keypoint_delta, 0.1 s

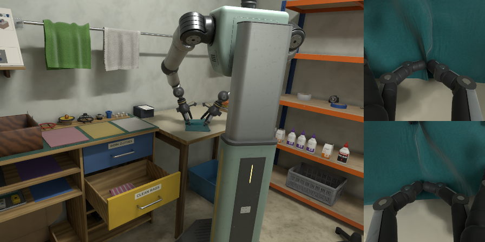R 195 511 1644, -47 88 0, 0 0 100, 0, tips 0 -11 141, 23 93 137, 0 4 141, -23 96 135. L 80 510 1645, 37 93 0, 0 0 -100, 1, tips 0 13 142, 23 -93 137, 0 -6 142, -23 -95 136. Base. Camera 1286, 2 29 96, 100 -6 0

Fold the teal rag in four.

R500502500500501495500501504t500499501i500495503m500505503r500494504 L501503500500500495500500504t500500500i500503502m500497502r500505503 B500500500
